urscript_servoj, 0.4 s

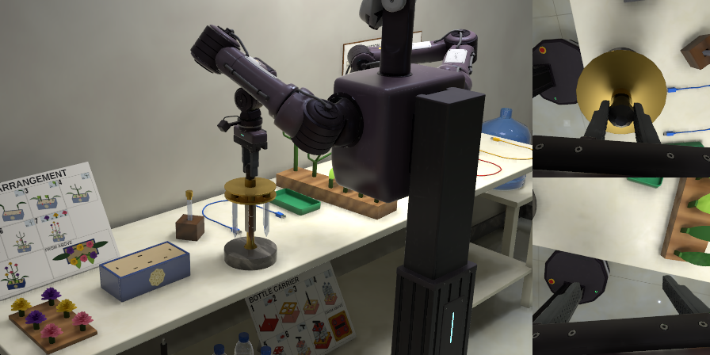R joints 120 61 -118 118 -82 12 124, 419 -275 273, 0 0 -100, 34 -94 0, 110. L joints 122 20 -124 101 -62 25 -111, 479 88 275, -1 0 -100, 99 -16 -1, 31. Torso joints 759. Base. Camera -1034 1297 967, 72 -60 -35, -64 -77 0
servoj([2.0944, 1.0603, -2.0654, 2.0559, -1.4281, 0.2030, 2.1691]) # right
rq_move(0) # right
servoj([2.1346, 0.3552, -2.1724, 1.7681, -1.0899, 0.4434, -1.9372]) # left
rq_move(184) # left
set_torso([0.759])
set_base([0.000, 0.000, 0.0000])

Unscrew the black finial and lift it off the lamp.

servoj([2.0939, 1.0611, -2.0659, 2.0563, -1.4276, 0.2022, 2.1690]) # right
servoj([2.0419, 0.4030, -2.0529, 1.7489, -1.2097, 0.3756, -1.0988]) # left
rq_move(207) # left
set_base([0.000, 0.000, -0.0001])
